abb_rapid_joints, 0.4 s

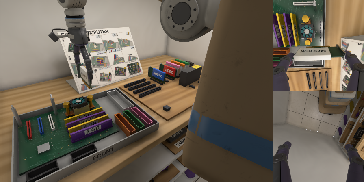R joints 153 4 -146 69 -85 72 35, 403 -243 379, 0 0 -100, 0 100 0, 126, tips 0 -74 146, 0 74 147. L joints 4 146 -89 109 -3 37 -19, 29 655 166, 1 0 -100, 30 95 1, 117, tips 0 67 146, 0 -67 147. Torso joints 479. Base. Camera -286 175 378, 71 52 -49, 60 -80 2
T_ROB_R: MoveAbsJ [152.7,3.5,-145.7,68.9,-84.9,71.5,35.0], vmax, fine, tool0;
T_ROB_R: g_MoveTo 126.1;
T_ROB_R: Set_thumb [0.0,-74.4,146.1];
T_ROB_R: Set_index [0.0,73.7,146.7];
T_ROB_L: MoveAbsJ [4.2,146.3,-89.3,108.8,-2.9,37.1,-18.6], vmax, fine, tool0;
T_ROB_L: g_MoveTo 117.1;
T_ROB_L: Set_thumb [0.0,66.8,146.2];
T_ROB_L: Set_index [0.0,-66.9,147.1];
Set_torso [479.2];
Set_base [0.0,0.0,0.0];

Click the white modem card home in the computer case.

T_ROB_R: MoveAbsJ [152.7,3.6,-145.6,68.9,-84.9,71.5,35.0], vmax, fine, tool0;
T_ROB_L: MoveAbsJ [3.9,146.6,-111.0,104.3,12.5,42.5,-27.2], vmax, fine, tool0;
T_ROB_L: g_MoveTo 102.3;
T_ROB_L: Set_thumb [0.0,47.1,148.9];
T_ROB_L: Set_index [0.0,-36.3,150.0];
Set_base [-0.2,0.0,0.0];
